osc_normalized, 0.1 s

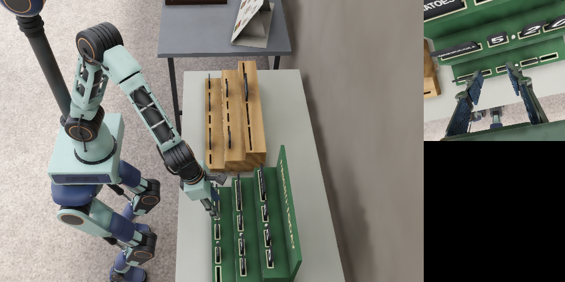R 451 -243 187, 34 0 -94, 1 -100 1, 50. Base. Camera 447 -860 1310, 0 61 -79, 100 -1 -1

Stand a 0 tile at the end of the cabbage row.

[-0.007, 0.150, -0.007, 0.000, 0.000, 0.000, 0.28, 0.000, 0.000, 0.000]
